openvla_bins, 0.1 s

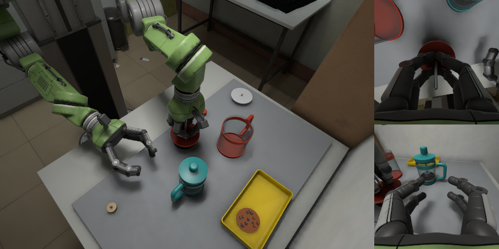R -113 94 564, 81 58 -9, -54 67 -50, 45, tips 18 -31 147, 18 31 146, -18 31 146, -18 -32 146. L -6 15 633, -4 59 81, -89 36 -30, 0, tips 19 5 147, 18 -10 147, -18 -7 148, -18 7 147. Base. Camera 600, 4 -59 -81

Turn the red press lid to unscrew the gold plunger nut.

128 128 128 128 128 128 92 128 128 128 128 128 128 128 128 128 128 128 128 128 128 128 128 128 128 0 128 125 126 128 132 126 128 133 126 128 124 126 128 128 128
